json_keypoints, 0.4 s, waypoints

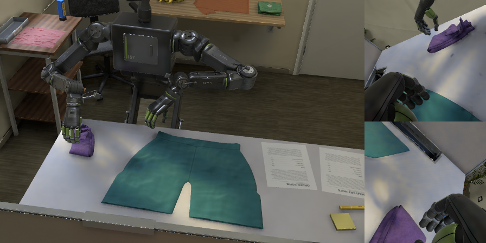R 463 -195 811, 4 2 -100, 98 19 5, 21, tips 16 32 123, 21 67 125, 4 69 125, -12 73 122, -27 74 109. L 360 141 885, 0 1 -100, -58 81 0, 49, tips 15 -15 124, 21 -79 125, 4 -79 125, -12 -79 122, -27 -81 110. Base. Camera 1849 489 2027, -79 -13 -60, -19 98 4
{"right": {"points": [457.6, -197.8, 931.0, 442.4, -199.5, 810.2, 483.0, -191.4, 812.1], "thumb": [15.9, 31.7, 122.7], "index": [20.5, 67.3, 124.6], "middle": [4.2, 68.9, 124.8], "ring": [-12.1, 72.5, 121.8], "little": [-27.5, 74.1, 109.0]}, "left": {"points": [359.5, 139.9, 1005.0, 339.8, 168.8, 885.1, 380.2, 112.5, 885.0], "thumb": [15.2, -14.7, 124.4], "index": [21.2, -79.2, 125.2], "middle": [4.2, -78.9, 125.0], "ring": [-12.3, -78.9, 121.7], "little": [-27.4, -80.7, 109.7]}, "base": [0.0, 0.0, 0.000]}

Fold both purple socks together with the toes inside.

{"right": {"points": [515.1, -180.1, 920.7, 467.8, -179.4, 807.1, 521.7, -180.1, 797.8], "thumb": [14.8, 21.6, 124.8], "index": [20.5, 71.9, 125.6], "middle": [4.2, 71.4, 125.8], "ring": [-12.1, 72.5, 121.9], "little": [-27.4, 73.9, 109.0]}, "left": {"thumb": [15.2, -14.1, 124.5], "index": [21.3, -79.1, 125.3], "middle": [4.2, -78.8, 125.0], "ring": [-12.3, -79.1, 121.7], "little": [-27.9, -80.2, 109.6]}, "base": [-0.1, -0.2, 0.000]}
